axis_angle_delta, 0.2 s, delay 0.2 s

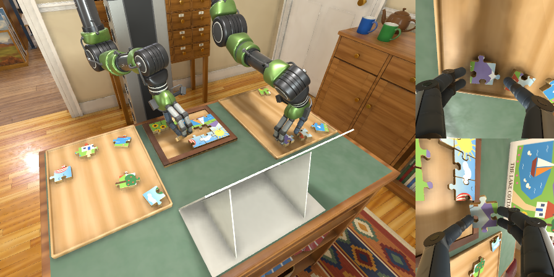R 522 -74 87, 66 21 -72, 71 13 69, 41, tips 0 -28 145, 12 30 147, -12 29 147. L 655 274 37, 0 0 -100, -9 100 0, 67, tips 0 43 145, 12 -41 147, -12 -41 147. Base. Camera 1061 -284 585, -64 36 -68, 48 88 2

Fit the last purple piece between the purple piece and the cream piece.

right position: -1.5 1.8 -0.5; rotation: -0.62 -0.07 0.78 52.6; gripper: 2.6; thumb: 0.0 0.5 -0.1; index: 0.0 -0.4 -0.1; middle: 0.0 -0.4 -0.1
left position: 0.0 0.0 0.0; gripper: 6.6; thumb: 0.0 0.0 0.0; index: 0.0 0.0 0.0; middle: 0.0 0.0 0.0
base: 0.0 0.0 0.0
